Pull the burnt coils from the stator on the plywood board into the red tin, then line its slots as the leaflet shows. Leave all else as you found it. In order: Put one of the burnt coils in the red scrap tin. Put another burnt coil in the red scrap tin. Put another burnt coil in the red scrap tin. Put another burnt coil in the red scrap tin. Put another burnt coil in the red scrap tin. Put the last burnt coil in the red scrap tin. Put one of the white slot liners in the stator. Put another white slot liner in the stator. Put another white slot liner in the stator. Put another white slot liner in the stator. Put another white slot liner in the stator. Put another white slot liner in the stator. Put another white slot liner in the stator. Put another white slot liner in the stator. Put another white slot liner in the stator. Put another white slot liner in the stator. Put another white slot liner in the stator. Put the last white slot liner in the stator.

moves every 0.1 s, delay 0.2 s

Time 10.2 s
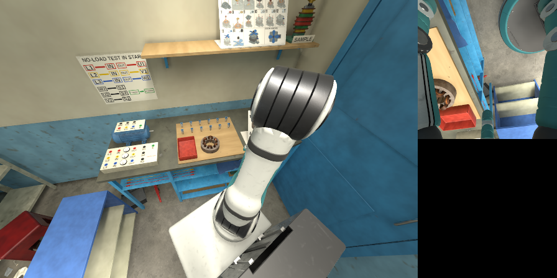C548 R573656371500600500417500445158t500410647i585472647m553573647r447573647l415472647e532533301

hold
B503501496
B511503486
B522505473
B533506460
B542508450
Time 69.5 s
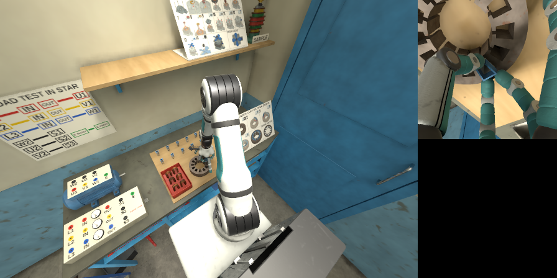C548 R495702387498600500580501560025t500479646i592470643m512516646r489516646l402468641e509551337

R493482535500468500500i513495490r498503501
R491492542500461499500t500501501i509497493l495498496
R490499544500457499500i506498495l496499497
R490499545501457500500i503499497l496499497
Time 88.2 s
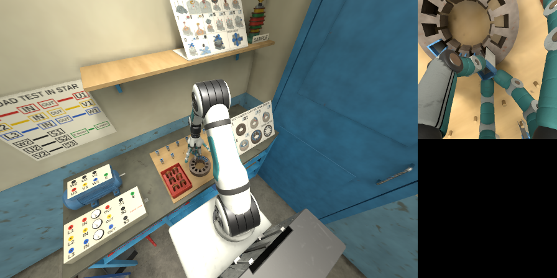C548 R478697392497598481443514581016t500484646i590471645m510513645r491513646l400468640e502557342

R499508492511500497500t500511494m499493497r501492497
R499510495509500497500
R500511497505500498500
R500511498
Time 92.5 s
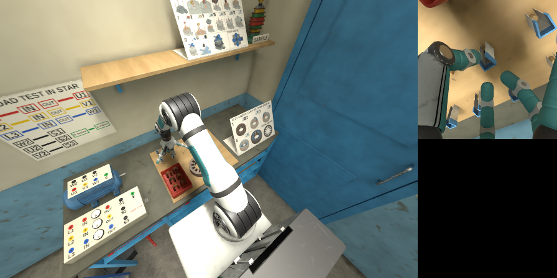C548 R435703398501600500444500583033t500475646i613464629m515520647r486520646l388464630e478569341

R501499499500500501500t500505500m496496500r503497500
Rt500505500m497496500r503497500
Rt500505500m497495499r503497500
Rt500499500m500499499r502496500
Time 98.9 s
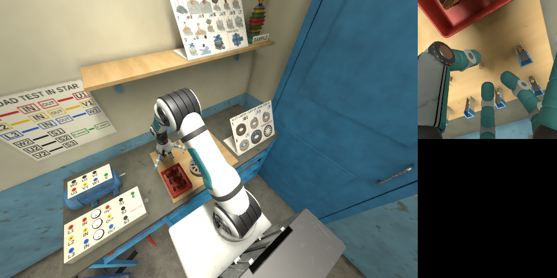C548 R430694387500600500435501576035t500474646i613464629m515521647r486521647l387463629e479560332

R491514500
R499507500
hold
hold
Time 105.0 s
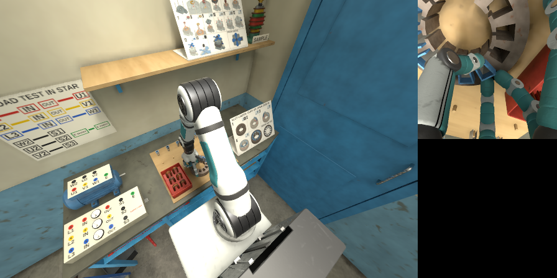C548 R472705378502600501401502488020t500480647i589471644m510514646r491513646l411471645e494553334

R487476505500506500500t500496500i516495490l487496492
R474475510500513500500i513496491m502502501l488496492
R460483516500519500500i511497492l491497494
R452493520500523501500i507498494l492497494
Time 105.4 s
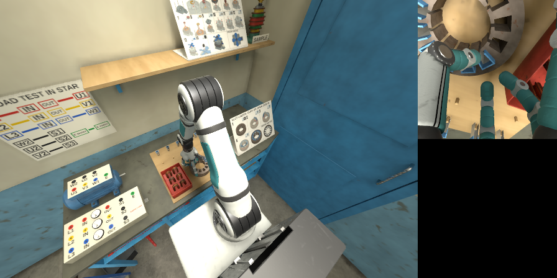C548 R468697379502600501400502494035t500474646i603466637m514520646r485520646l399467638e494550330

R448498522500525501500l493498494
R448499521500526501500
R448499521500526501500i503499497l497499497
R448499521500526502500
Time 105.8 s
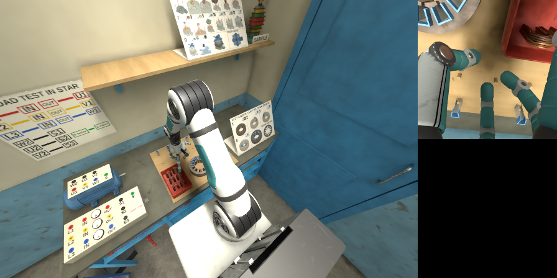C548 R447694388502600500404502528036t500474647i611464631m515521647r485521646l389464631e485557333

R448499521501526502500
R448500521501526501500
R450501521501525501500
R453504520501523501500
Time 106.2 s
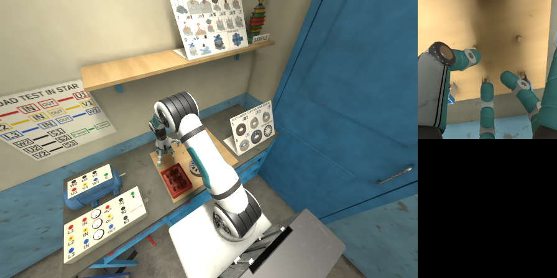C548 R424694397501600499422501563036t500474647i611464631m515521647r485521646l388464629e474570338

R468511514501516501500
R484516507501509501500
R496511502
hold
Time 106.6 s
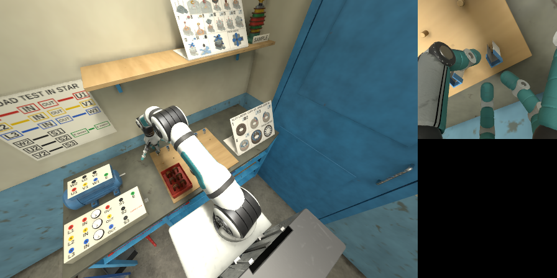C548 R407698404502600500443501582036t500474647i612464630m515521647r485521646l387464629e467583341

hold
R502499500500500501500
hold
hold
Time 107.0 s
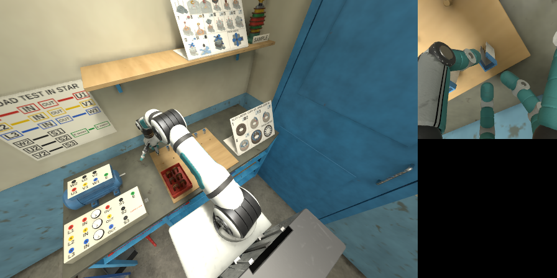C548 R406700404501600500445500583036t500474647i612464630m515521647r485521646l387464629e466584341

R501509499500499500500t500502500i501499499m499498500
R501518499t500505500m497495500r503497501
R501515499t500505500
Rt500505500i501500499m496495500r503496500
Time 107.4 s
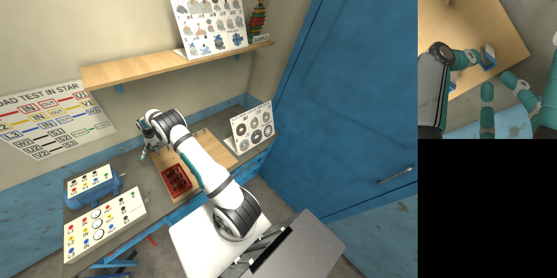C548 R406703404501600500444500583035t500475647i612464630m515520647r485521646l387464629e466587342

Rt500505500m496495500r504495500
Rt500505500m496495500r503495500
Rt500505500m496495500r503495500
Rt500500499m499499499r504495499
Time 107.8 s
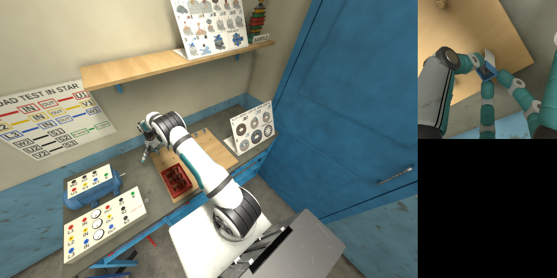C548 R406706404500600500444500583024t500480647i612464630m511515647r488517647l387464629e466587342

Rt500500499r504495499
Rt500506497m497494497r502497498l500500501
R502498500t500511495i499500501m495492496r502496497l503501503
R501491500t500514494i496501504m494490495r503495496l506502505
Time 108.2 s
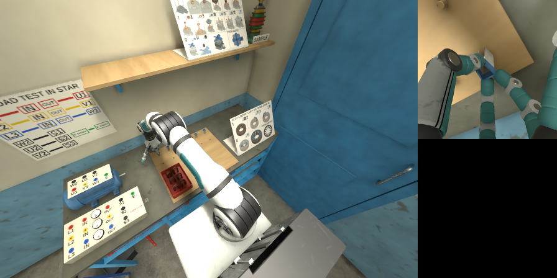C548 R406706404500600500444500583018t500480647i611464631m509514647r492512647l387464629e466587342

R502481499500499501500t500510495i493502506m496491496r502495497l506502505
R506468497499497501500i493503506l506502505
R513460495499493500500t500509496i494502505l506502505
R527468488498482500500i495502504m497490495l506502505
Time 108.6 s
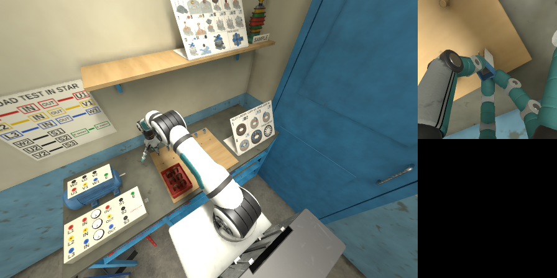C548 R406700404500600500443500582016t500483647i607465635m508513647r492513646l393465634e468582341

R541483481496472500500t500510495m497489495r502494497l506502504
R548493477495467500500t500511494m497489494l506502504
R549497476495466500500t500512494i498500501m496488494r502493496l507502504
R549499476496466499500t500512493r502492496l507502504
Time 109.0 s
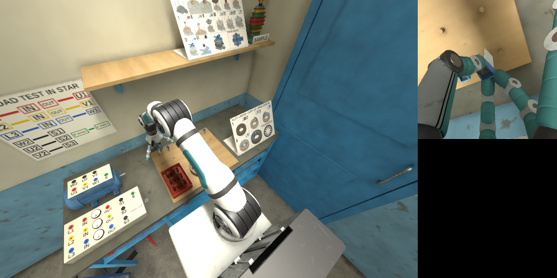C548 R419690398500600496421502561015t500483647i601467639m508513648r492512646l399467639e476567337

R550500476496466498500l507502504
R549500476496466497500i498501501m496488494l506502503
R549499476496466497500i497501502
R549499476496466496500
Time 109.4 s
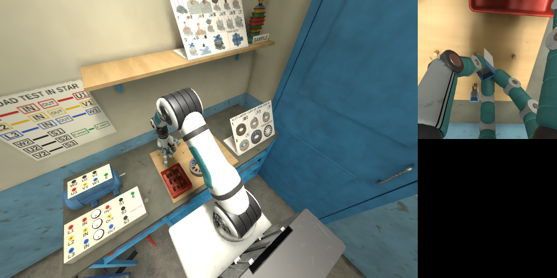C548 R440690388504600491401506515015t500483647i599467640m508513647r492512646l407470643e484557333

R549499476497466496500i497501502m497488494l502501501
R548499476497466496500
R546501477498468496500
R533508484499477496500
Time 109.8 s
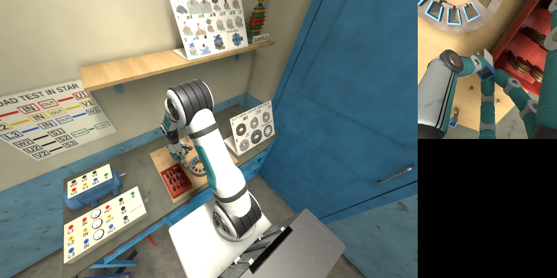C548 R460690378513599491407510465015t500483647i596469642m508512647r492512646l410471645e491550328

R518513491499488497500
R507510496499495499500m497488494r501493497
hold
hold
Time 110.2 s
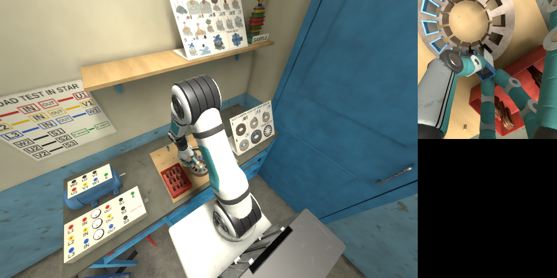C548 R472693372520598494421512440015t500483647i595469643m508512647r492512646l411471645e492549327

R501499500
R501500500500500499500
R501504500499500498500
R500507500498500497500
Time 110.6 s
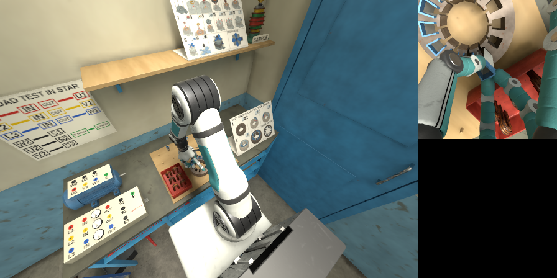C548 R472694372520598494422512439015t500483647i595469643m508512647r492512646l411471645e493549327

R498506500t500513493m498487493r500493497
R496503501
R499502499501500502500
R504503498502500505500
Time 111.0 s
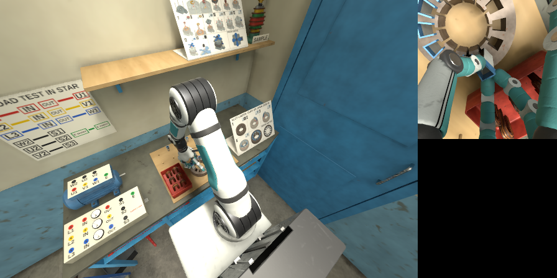C548 R471696372523597492422513439015t500483647i595469643m508512647r492512646l411471645e490551329

R507505498503500509500
R509506498503500511500
R508508498503500511500
R506510498502500509500
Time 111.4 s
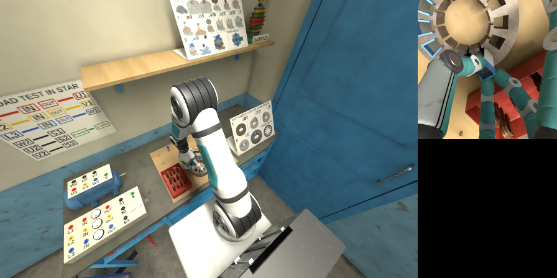C548 R472698372514599495421509439015t500483647i595469643m509512647r492511646l411471645e493549329

R503511499501500505500
R502511499t501513493m498487494r499493497
R501509500
R501506500
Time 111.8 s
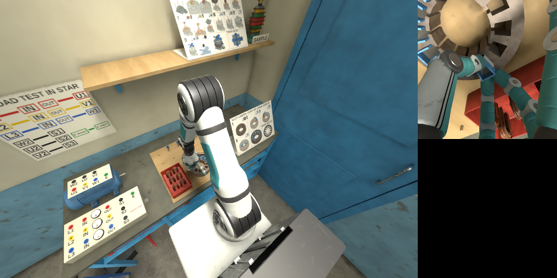C548 R474703371504600498421502439015t500483647i595469643m509512647r492511646l411471645e495551332

hold
hold
Rt500510495m498491496r499495499
R501500499t500503499m500497499r500498500
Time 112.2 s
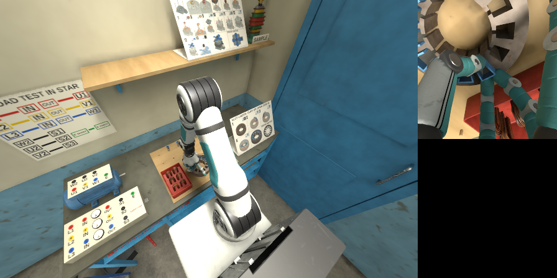C548 R474705371504600498421502439015t500483647i595469643m509512647r492511646l411471645e494551333

Rt500499500m501500500r500501500
Rm501501500
Rt500499500r499501500
R502498499t500500499m501501500r498501500
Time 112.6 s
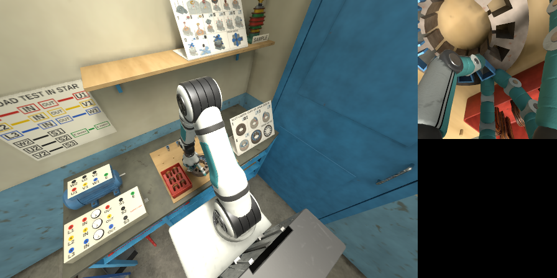C548 R474705371504600498421502439017t500481648i595469643m509513647r492512646l411471645e494551333

R501492499t500498499m503503500r497503500
R499485501500502501500t500494499i506498496m506507500r495506500l492497496
R491477508501509501500t500491499i510497493m507508500r495507500l487496492
R482473517501518500500t500495500i513496490m504506500l487496492
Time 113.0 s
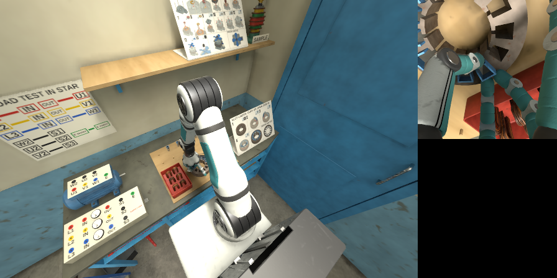C548 R474704371504600498421502439020t500480647i595469643m510514647r490513646l411471645e495551332

R470481527500528500500t500499500i512496490l487496491
R463493534500535501500i509497493r499502501l490496493
R460499537501538501500i506498495l492497494
R459499537501539501500l494498495
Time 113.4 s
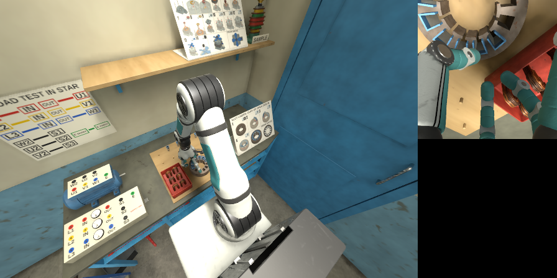C548 R464694380503600497405502468035t500473647i608465633m515521647r486520646l396466636e493551331

R459499536501539501500l496499496
R460499535501539501500
R460499536502538501500
R460499536502538500500
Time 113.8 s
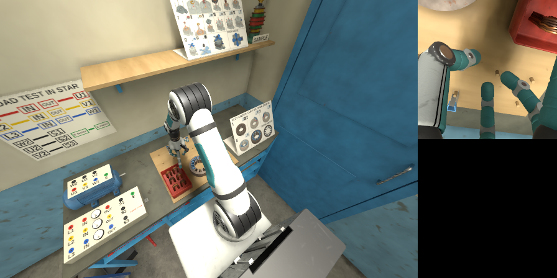C548 R446695396501600497403502524036t500474647i613463629m515521647r485521647l389464630e485561338

R460501535501538500500
R463505532501535501500
R476511523501524501500
R488516512501513501500
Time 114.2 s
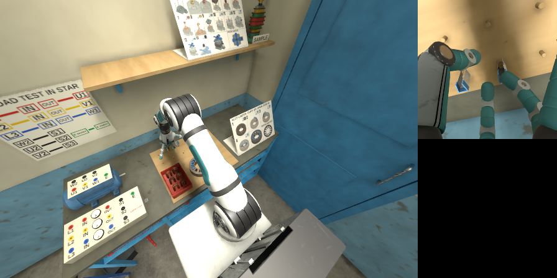C548 R428695411501600499431502572036t500474647i613463629m515521647r485521647l388464629e477576345

R497511504
hold
R502499499501500500500
hold
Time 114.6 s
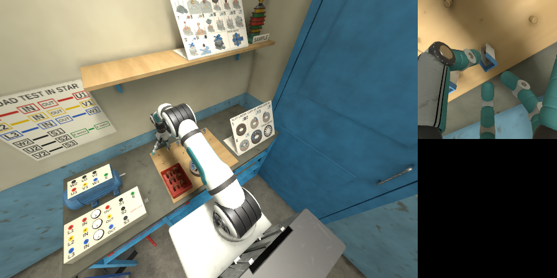C548 R423700416500600499445501583036t500474647i613463629m515521647r485521647l388464629e475582347

hold
R501509500t500502500m499498500r501498500
R500517500500499501500t500505500m497496500r503495500
R500514500m497496500
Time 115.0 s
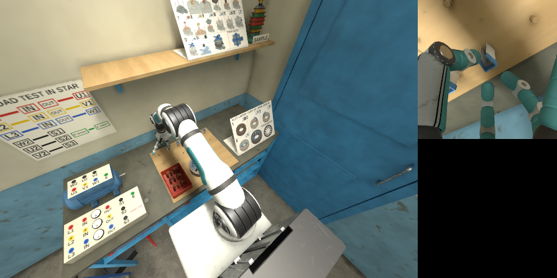C548 R423701416500600500445500583036t500474647i613463629m515521647r485521647l388464629e474583348

Rt500505500m497496500r503495500
Rt500505500m497496500r504495500
Rt500505500m497496500r504495500
R502499500t500505500m497495500r504495500
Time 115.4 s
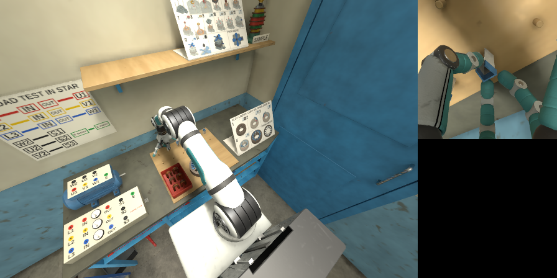C548 R423706416500600500444500583025t500480647i613463629m512517647r488516647l388464629e474585348

Rt500500499m497495500r501499499
Rt500504498m498497498r502496497l500500501
Rt500508496i498501502m496495496r504493496l502501502
R501498499t500513493i494502505m495493494r506491494l506502505
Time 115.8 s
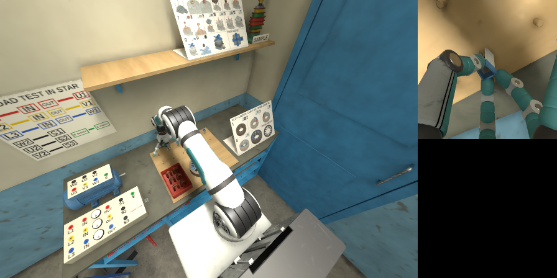C548 R423705416500600500444500583019t500481647i613463629m510514648r491513648l387464629e474585348

R501490499i494502505r505492495l506502505
R502480499500499500500i494502505l506502505
R506467496500494500500t500507497i494502505m499495498r502494498l506502505
R512460490499488500500i494502505l506502505
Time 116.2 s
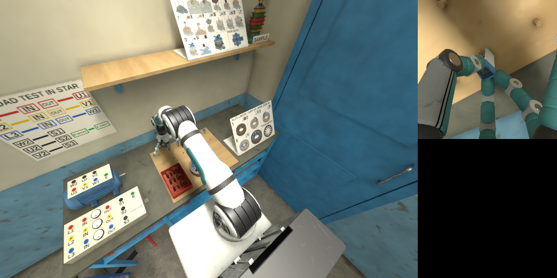C548 R423704416500600500444500583015t500483646i608465633m508513646r492512646l392465633e474584348

R524468479497475500500t500508496i494502504m499494497r502493497l506502504
R535484470496463500500i494502504l506502504
R540495466495457500500t500510495i495502503m498494497r502492496l507502504
R540498465495456499500t500510494i494502504m497493496r503492495l507502504
